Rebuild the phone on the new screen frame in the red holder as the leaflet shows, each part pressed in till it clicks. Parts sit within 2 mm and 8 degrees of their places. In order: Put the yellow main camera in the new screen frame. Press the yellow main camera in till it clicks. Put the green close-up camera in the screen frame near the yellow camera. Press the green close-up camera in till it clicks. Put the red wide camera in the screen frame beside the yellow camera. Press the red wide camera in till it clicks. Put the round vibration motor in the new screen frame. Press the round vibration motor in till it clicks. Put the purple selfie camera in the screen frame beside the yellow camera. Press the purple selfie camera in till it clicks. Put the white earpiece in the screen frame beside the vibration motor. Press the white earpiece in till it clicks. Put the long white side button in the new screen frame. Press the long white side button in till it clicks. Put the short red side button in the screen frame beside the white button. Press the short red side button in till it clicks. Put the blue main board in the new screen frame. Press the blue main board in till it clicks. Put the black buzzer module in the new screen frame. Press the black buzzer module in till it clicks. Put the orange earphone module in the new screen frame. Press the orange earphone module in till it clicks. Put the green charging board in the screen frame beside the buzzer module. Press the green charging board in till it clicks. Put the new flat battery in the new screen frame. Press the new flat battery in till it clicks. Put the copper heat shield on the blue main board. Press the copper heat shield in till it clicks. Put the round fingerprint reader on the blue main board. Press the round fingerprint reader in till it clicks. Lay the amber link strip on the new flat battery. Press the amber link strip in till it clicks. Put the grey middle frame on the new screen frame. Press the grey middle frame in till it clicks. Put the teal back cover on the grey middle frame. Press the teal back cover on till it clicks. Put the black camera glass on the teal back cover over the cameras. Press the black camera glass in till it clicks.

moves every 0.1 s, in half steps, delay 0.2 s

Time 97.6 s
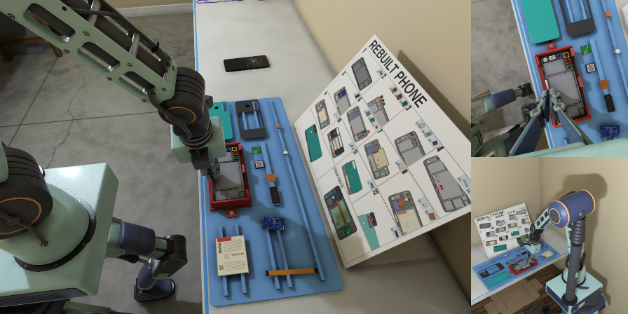C551 R480633347505598521599492512003e422498314

hold
hold
R500500500500500502510
R500500500500500502503
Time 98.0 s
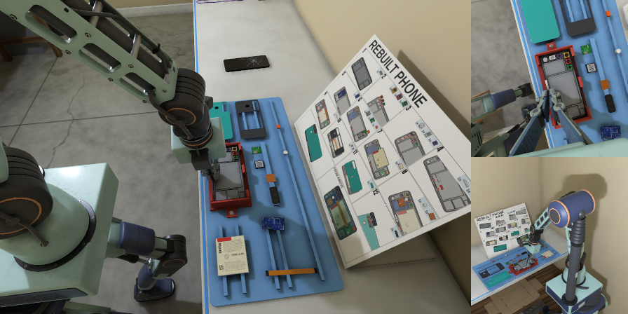C551 R480634347505598521599493512003e422498314

hold
R500494500496500501500
R500490500489500504500
R500492498480500506500
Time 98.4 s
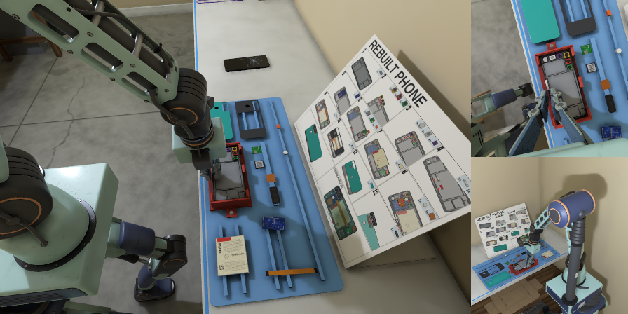C551 R480634346504598521599494512008e423498314

R503498496474500509500
R503498496476500509500
R502498498482500507500
R500498498491500502500
